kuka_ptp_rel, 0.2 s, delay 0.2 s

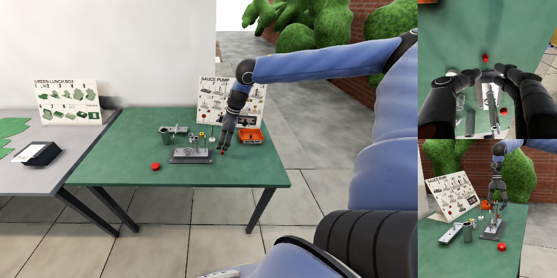R joints 115 60 -118 123 -66 14 -1, 626 -292 77, -1 24 -97, -90 43 11, 24, tips 0 -24 176, 15 22 178, -15 22 178. Torso joints 607. Camera 133 -37 610, 69 -26 -67, -36 -93 0

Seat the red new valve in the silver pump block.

PTP_REL {A1 0.16, A2 -2.27, A3 -0.29, A4 -0.07, A5 -1.99, A6 -0.49, A7 0.56}
